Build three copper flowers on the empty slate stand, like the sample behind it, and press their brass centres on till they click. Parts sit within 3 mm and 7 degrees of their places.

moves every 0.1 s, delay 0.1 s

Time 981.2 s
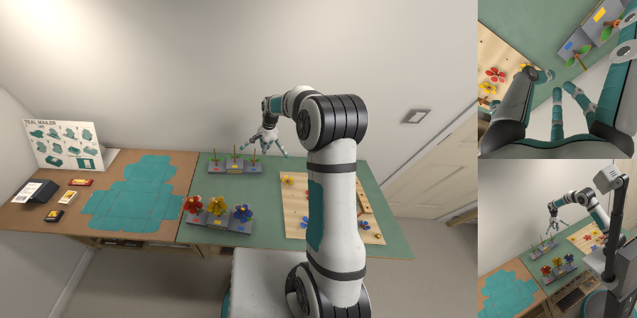C549 R539665406499600500528500596022t500481647i613463629m511516646r489515647l388463630e546551317

R553513483500510499500
R552513483500510499500
R552513483500511500500
R552513483500511500500
R552513483500510499500
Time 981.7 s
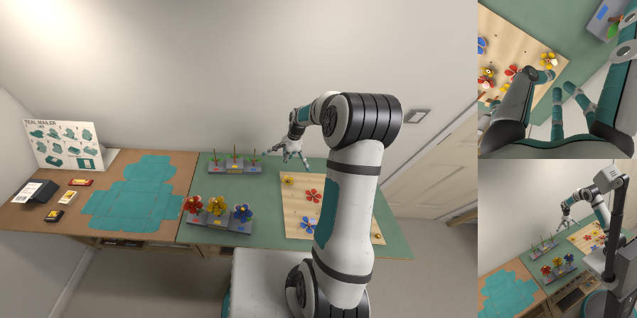C549 R567673397499600500547500589022t500481647i613463629m511516646r489515647l388463630e557550315

R552513483500510499500
R552513484500511500500
R552513483500511500500
R552513483500510499500
R551513483500510499500
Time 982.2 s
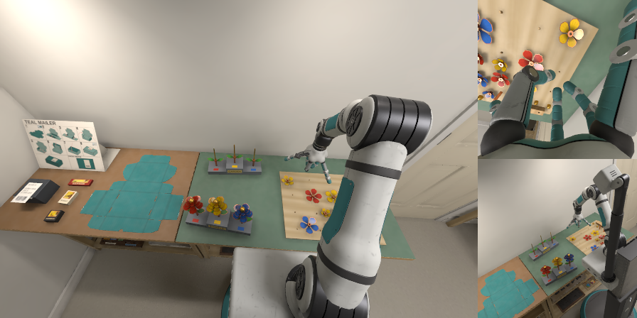C549 R595681389500600500563500578022t500481647i613463629m511516646r489515647l388463630e569552315

R551513484500511500500
R552513483500511500500
R552513483500510499500
R551513483500510499500
R551513484500511499500
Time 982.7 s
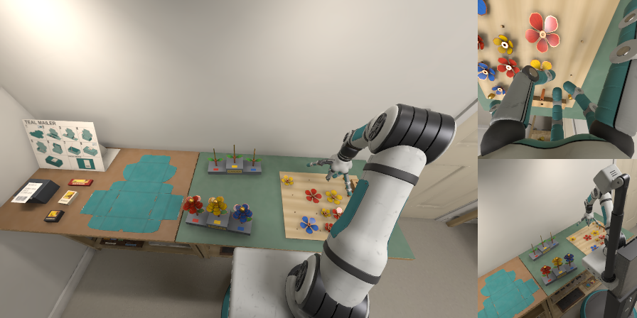C549 R623688380500600500577500564022t500481647i613463629m511516646r489515647l388463630e583558314

R551513483500511500500
R551513483500510500500
R546514485500509499500
R536518488500508499500
R524518492500505499500
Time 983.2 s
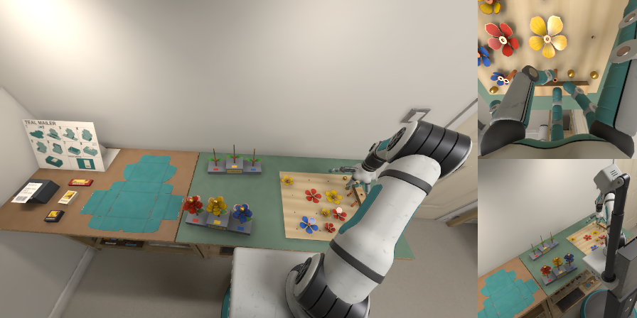C549 R649698372499600500588501548022t500481647i613463629m511516646r489515647l388463630e597568314

R511516495500503499500
R503510498
hold
hold
hold
hold
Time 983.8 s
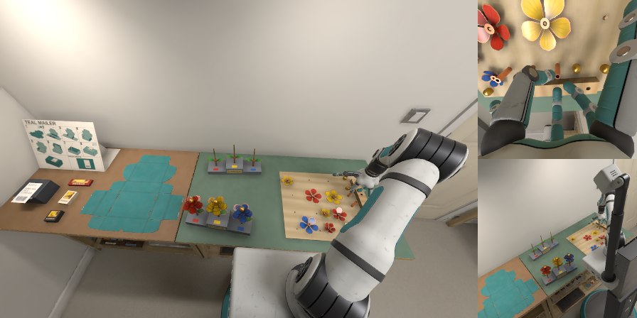C549 R651702371500600500589500546022t500481647i613463629m511516646r489515647l388463630e600572314

R499499499
hold
R497499499
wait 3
R499503500
R499507500
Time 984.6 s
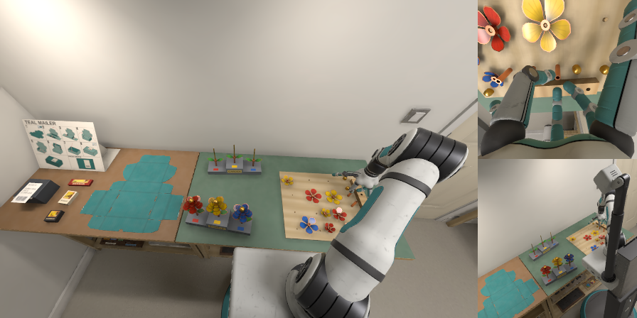C549 R651703371500600500589500546022t500481647i613463629m511516646r489515647l388463630e600572315

R499512500
R499516499
R499516499
R499513499
R499508499
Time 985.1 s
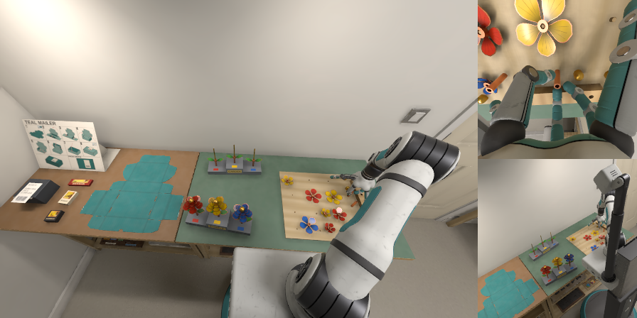C549 R651710371500600500589500547022t500481647i613463629m511516646r489515647l388463630e601577317

R499505499
hold
hold
hold
Rt500504500m498497500r502497500
Rt500505500m498496500r503496500
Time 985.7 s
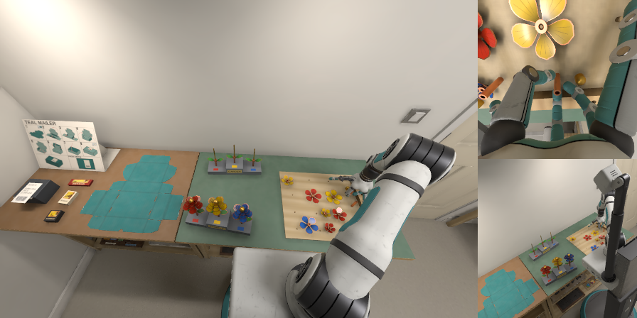C549 R651712372500600500589500547022t500481647i613463629m511516646r489515647l388463630e602578317

Rt500505500m497496500r503496500
Rt500505500m497496500r503496500
Rt500504500m497496500r503496500
Rt500503499i499500501m499498499r502498499
Rt500506497i495501504m497496497r503496497l502501502
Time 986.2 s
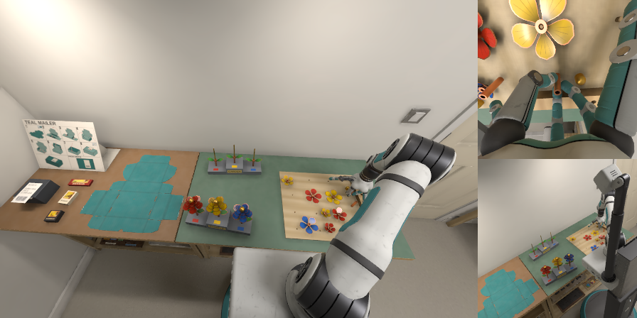C549 R651712372500600500589500547009t500488647i613463629m508510647r492511648l388463630e602578317

Rt500506496i494502505l506502505
Rt500506497i494502505m497496498r503495497l507502506
Ri494502505l506502505
Ri494502505l506502505
Ri494502504m496496497l506502504
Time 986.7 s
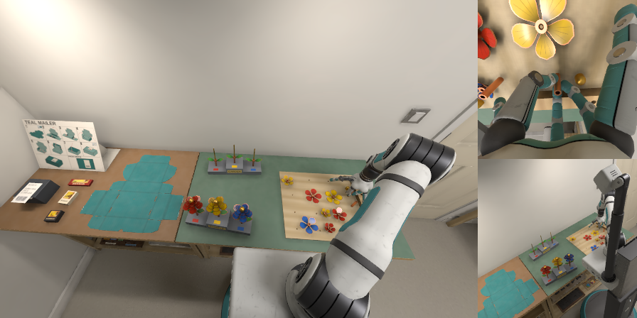C549 R651712372500600500589500547008t500489647i605466636m507510647r493510647l395466636e602578317

Ri494502504l504501503
R499494499i494502504
R499486499i494502504l502501501
R496476501r504496498l501500500
R489467503l501500500
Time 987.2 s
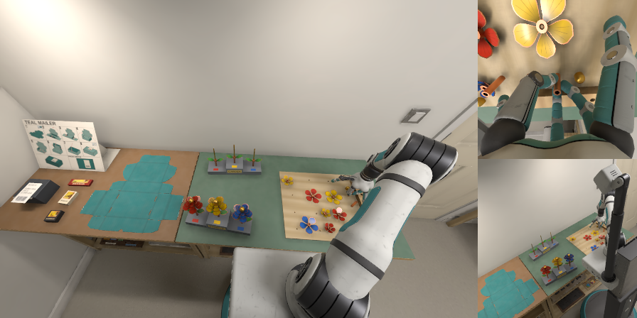C549 R650708371500600500589500546008t500489647i596469642m507510646r492510647l401468640e600574316

R477466507500502500500r504496497l503501502
R463472512500504500500l505502503
R454478516500505500500
R450480518500506501500
R449480518500506501500
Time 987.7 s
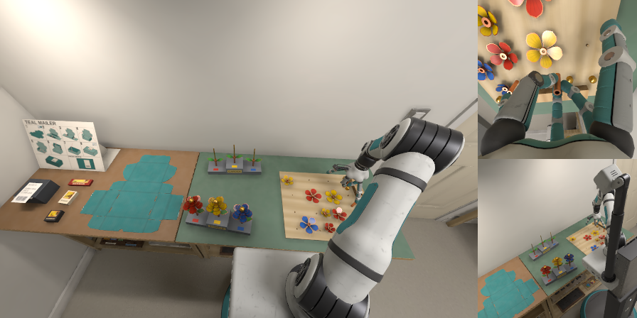C549 R633694378501600500591499541008t500489647i594469643m507510646r493510647l405469642e588562316

R449480517500505500500
R449480517500505500500
R450480518500506501500
R450480518500506501500
R450480517500505501500
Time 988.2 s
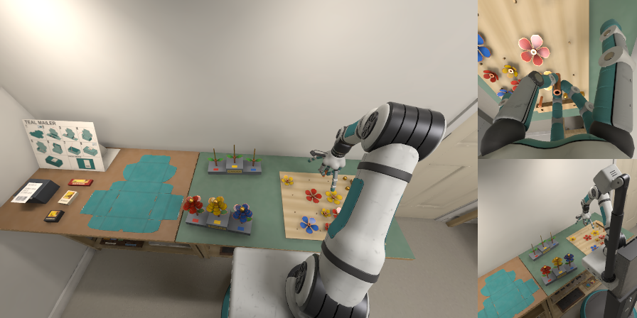C549 R606683388500600500595500531008t500489647i594469643m507510646r493510647l406469643e573555316

R450480517500505500500
R450480518500506500500
R450480518500506501500
R451480518500505501500
R451480517500505501500
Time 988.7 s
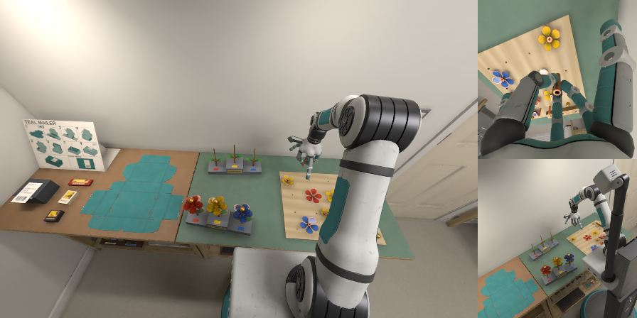C549 R579673398500600500598500521008t500489647i594469643m507510646r493510647l406469643e560551316

R450480518501505500500
R450481518501506500500
R451481517500506501500
R451481517500505501500
R451480518500505501500
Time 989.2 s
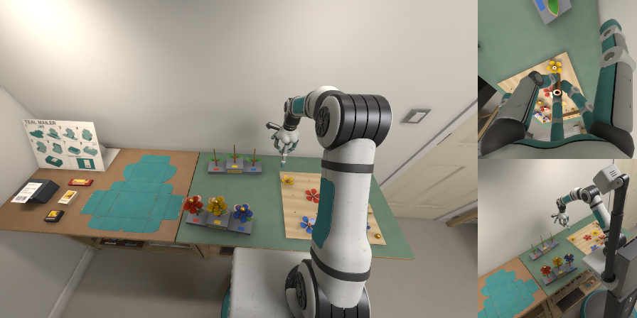C549 R549662409500600500600500510008t500489647i594469643m507510646r493510647l406469643e549552318

R452481517500505500500
R454483516500505500500
R459492514500505501500
R467506511500504501500
R478515508
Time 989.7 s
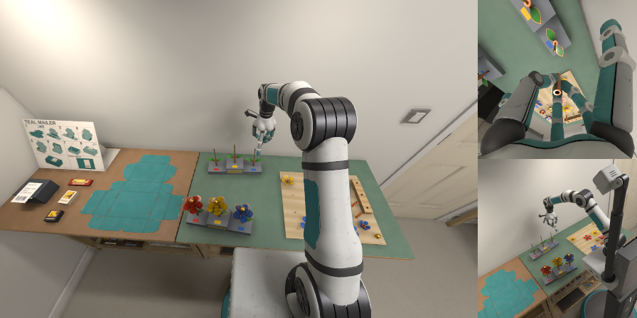C549 R525657418500600499600500500008t500489647i594469643m507510646r493510647l406469643e540558324

R490516504501501500500
R497510500
R501503499
hold
hold
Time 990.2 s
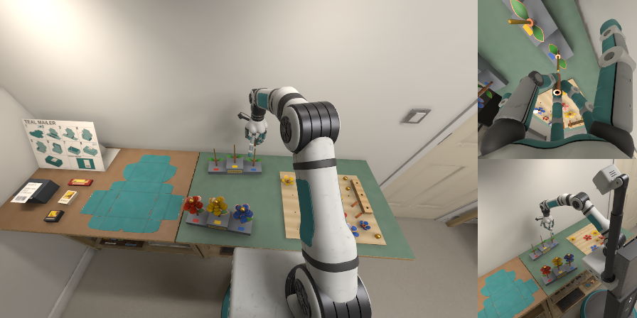C549 R522662419501600500600499500008t500489647i594469643m507510646r493510647l406469643e538561326

hold
hold
R501499498
R502499498
R503499498
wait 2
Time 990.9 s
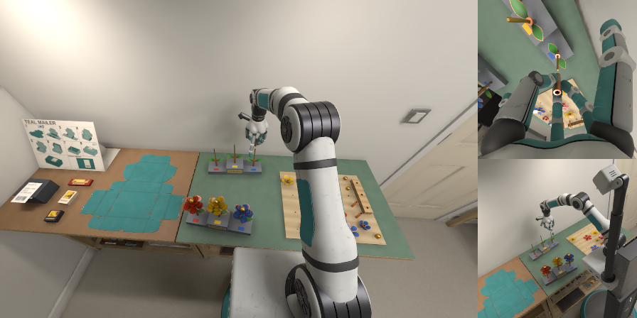C549 R523662419500600500600500500008t500489647i594469643m507510646r493510647l406469643e538561325

hold
R500503499
R500507499
R501510499
R501511499
R501510499
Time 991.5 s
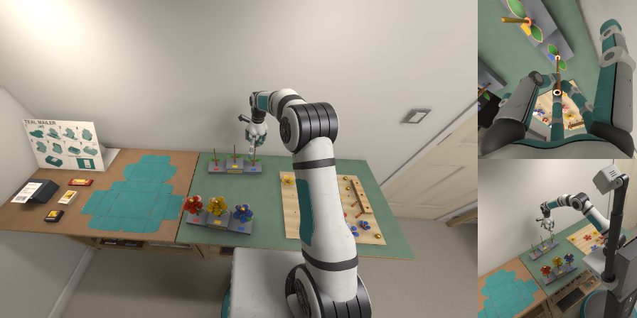C549 R523667419500600500600500500008t500489647i594469643m507510646r493510647l406469643e538562327

R501508499
R501510499t500506496m497497498r502496498l501500500
R501513499
R501521499
R501527499
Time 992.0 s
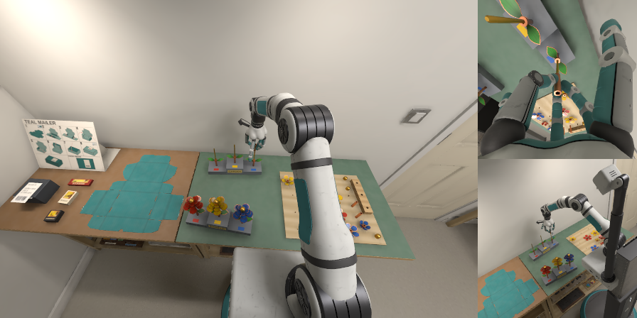C549 R523676419500600500600500500008t500489646i594469643m507510647r492510647l407469643e538565329

R501531498
R501529499
R501525498
R501519499t500505497r504496497
R501512499
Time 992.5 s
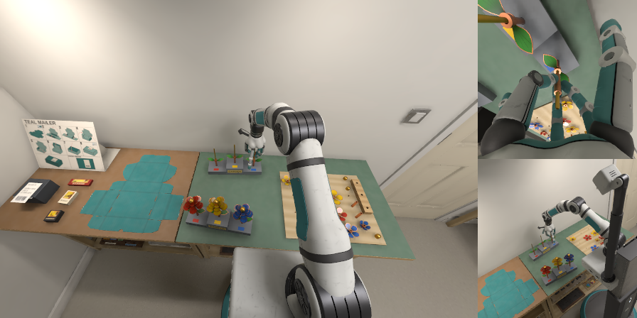C550 R523689419501600500600499500008t500489646i594469643m507510647r492510647l407469643e537572333

R501506499
R501502499
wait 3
Rt500503499m498498499r502498499
Rt500501500m500499500r500499500
Rt500499500m500501500r500501500
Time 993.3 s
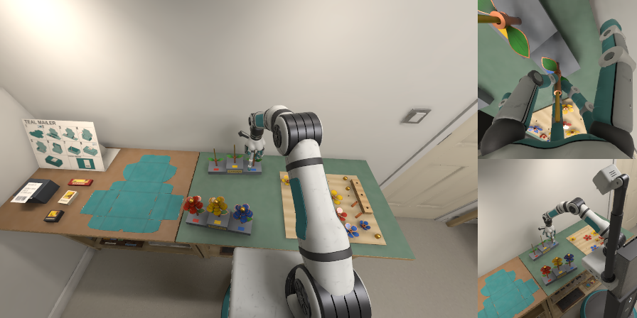C550 R523691419500600500600500500009t500488647i594469643m508510647r492510647l407469643e537573334

Rr500501499
R501499498t500499499m501501499r499501499
Rm501501500r499501500
Rt500496500m503504500r497503500
Ri504499497m502503500r498503500l495499498
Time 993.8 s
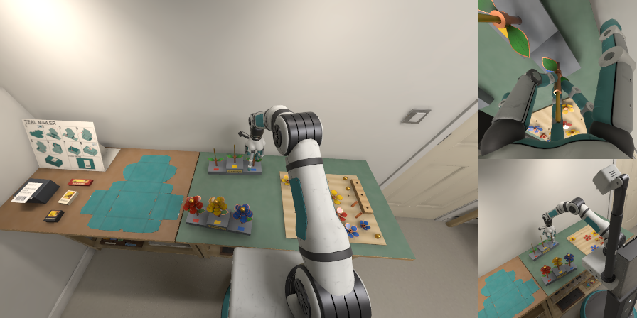C550 R523691419500600500600500500012t500487646i594469643m508511647r491512647l407469643e537573334

Rt500496500i511496493l489497493
Rt500498500i513496491l486496491
Ri512496491l488496491
Ri505499496l492497493
Rl496499496
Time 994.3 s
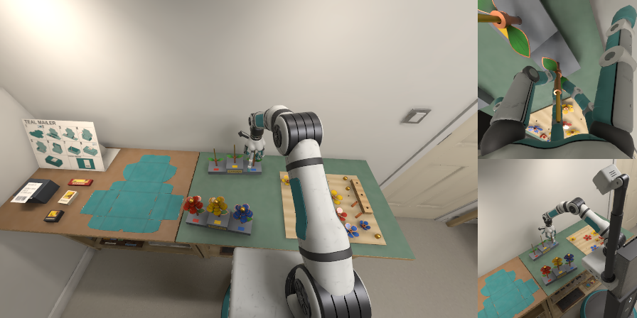C550 R523691419500600500600500500019t500482646i607465634m510514646r489514646l391465633e537573334

Ri504499496
Rl494498494
R501494499t500498500i504499496m501502500r499501500
R501487499i502499498l496498496
R501474499l496499496
R501460499i503499497
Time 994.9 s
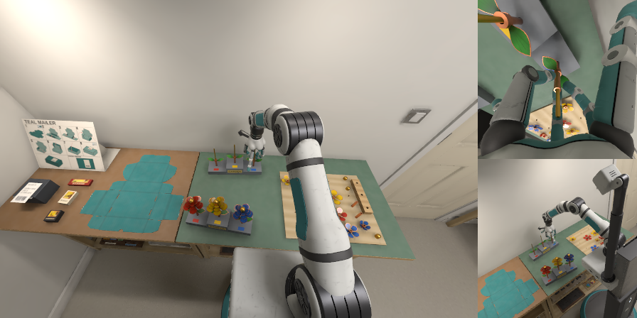C550 R523688419500600500600500500022t500481646i609465633m511515646r489515646l390464632e537570332

R503451498
R506452496
R513460493
R524473488
R535488482i504499496
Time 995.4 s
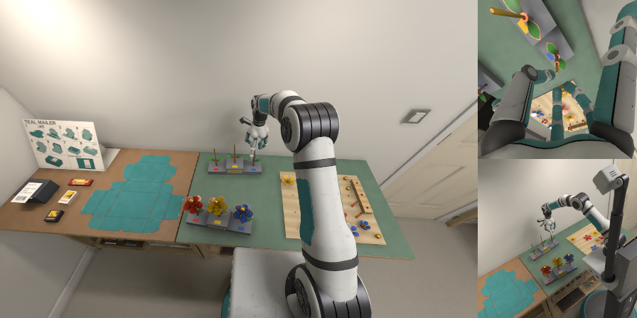C549 R527665417500600500600500500023t500480646i609465633m511516647r489515647l390465632e541559324

R543501479
R546509477
R548512476i502499498
R548513475
R548512475
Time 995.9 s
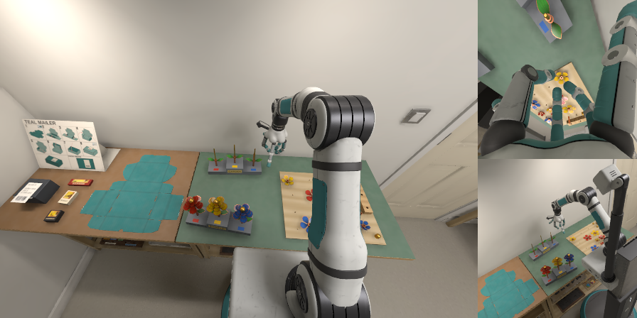C549 R550668406500600500600500500023t500480646i609465633m511516647r489515647l390465632e551552318

R548512476i504499496
R548512476
R548512475
R548512475
R548512476
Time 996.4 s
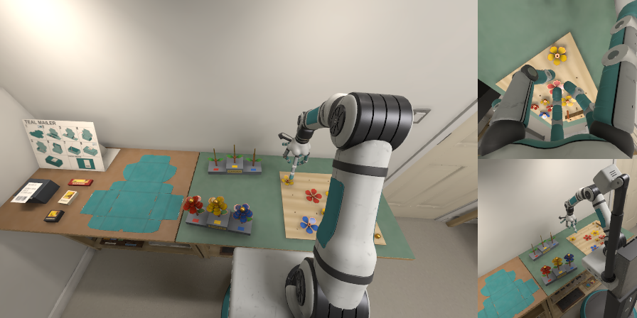C549 R575675393500600500600500500023t500480646i610465632m511516647r489515647l390465632e561549314

R548512476
R548513476
R548513476
R547512475
R547511476
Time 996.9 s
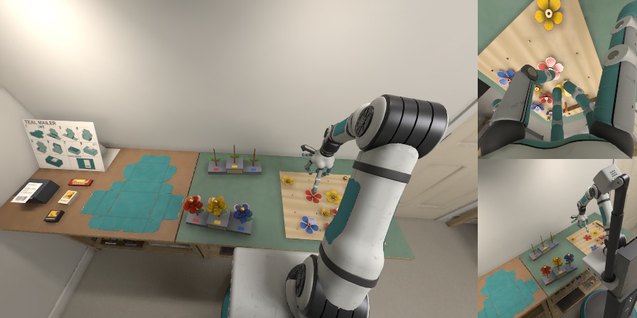C549 R601683381500600500600500500023t500480646i610465632m511516647r489515647l390465632e573551311

R547512476
R548513476
R548512476
R547512476
R546512476
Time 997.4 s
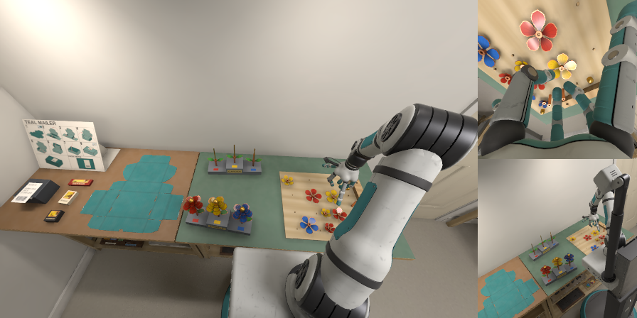C549 R627690368500600500600500500023t500480646i610465632m511516647r489515647l390465632e587555309

R546512476
R542514478
R533517482
R521518488
R510515494
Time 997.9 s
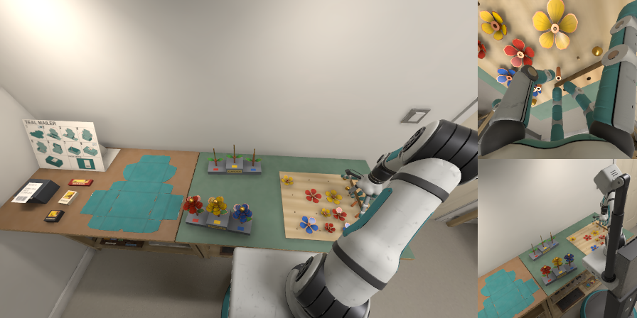C549 R649699357500600500600500500023t500480646i610465632m511516647r489515647l390465632e599563307

R503510498
hold
hold
hold
hold
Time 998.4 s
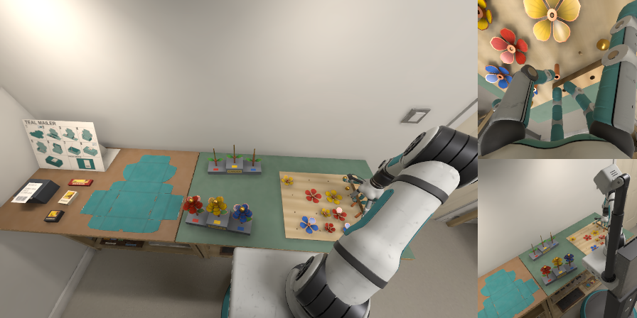C549 R650702357500600500600500500023t500480646i610465632m511516647r489515647l390465632e600565308

hold
R497499500
hold
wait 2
R499502499
R499507499
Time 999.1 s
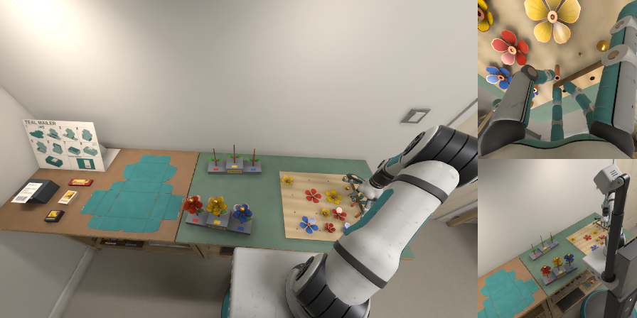C549 R650702357500600500600500500023t500480646i610465632m511516647r489515647l390465632e600565308

R499513499
R499516499500501500500
R499516500
R499513499
R500508499
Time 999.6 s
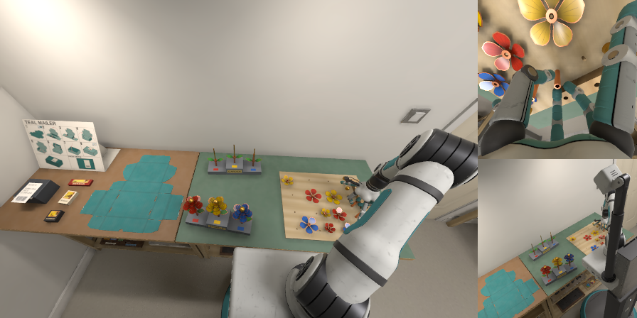C549 R649710357500600500600500499023t500480646i610465632m511516647r489515647l390465632e602570311

R500505499
hold
hold
hold
Rt500503500m498497500r502497500l497499497
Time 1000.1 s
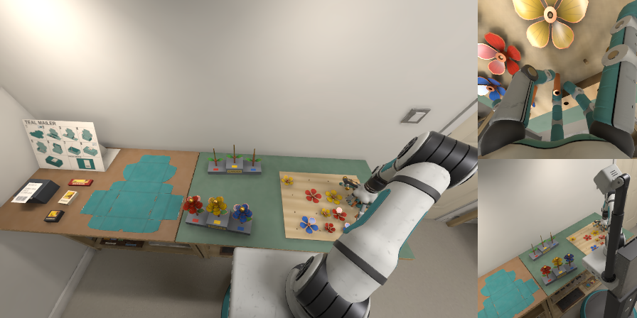C549 R650712357500600500600500499023t500480646i610465632m511516647r489515647l390465632e603571311

Rt500504500m497496500r503496500
Rt500504500m497496500r503496500
Rt500504500m497496500r503496500
Rt500504501m497496500r503496500
Rt500504501m497496500
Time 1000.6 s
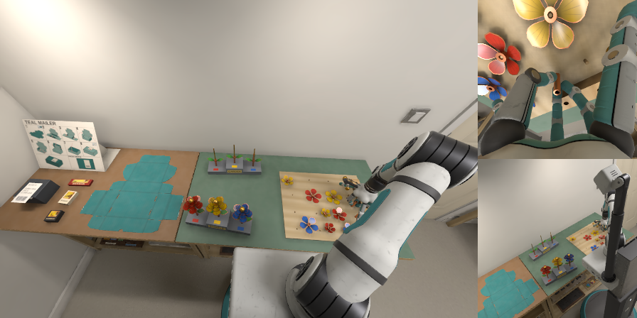C549 R650712357500600500600500499011t500486647i610465632m508511647r492510647l390465632e603571311

Rt500501499i503499497m499498499r501498499
Rt500504497i501499499m498496497r503496497l499499499
Rt500504496i498500502m497496496r504496496l503500502
Rt500506497i496501504m496496497r504496497l505501504
Ri495502504m497496498l505502505
